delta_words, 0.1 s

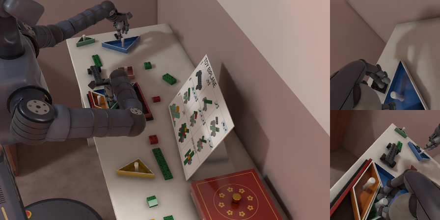R -219 1249 1462, -4 100 3, -32 -4 95, 6, tips 15 35 124, 24 56 125, 5 57 124, -10 43 56, -22 42 51. L -201 1227 1940, 0 100 0, -35 1 -94, 35, tips 15 -22 124, 24 -72 125, 6 -72 125, -10 -40 66, -21 -39 60. Camera 1304, 1 67 75, 100 -1 0

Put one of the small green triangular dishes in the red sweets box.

R down 1 close 6t501509498i498494498m500497500r500499500l500500500 L right 1 down 3 away 1 close 3t500497500i499502500m500503500r500500499l501500499
